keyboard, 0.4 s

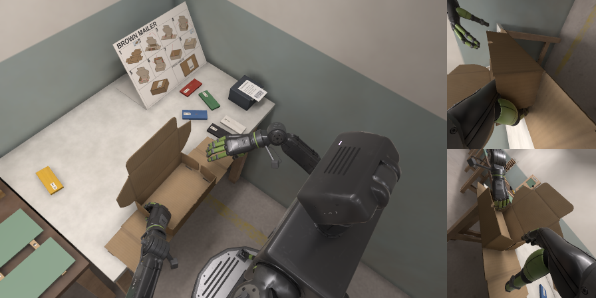R 122 977 608, -42 90 12, -87 -37 -32, 96, tips 15 -10 124, 21 103 125, 4 104 126, -13 104 122, -28 102 104. L -124 1065 399, -58 73 36, -57 -4 -82, 0, tips 15 -39 124, 20 -51 125, 5 -52 125, -12 -52 121, -27 -50 109. Base. Camera 1883, 11 83 55, 99 -13 0

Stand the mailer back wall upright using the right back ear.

R> d41 f16 s1 k6 e11 j8 L> index 0 -1 0 middle 0 1 -1 little -1 -1 0
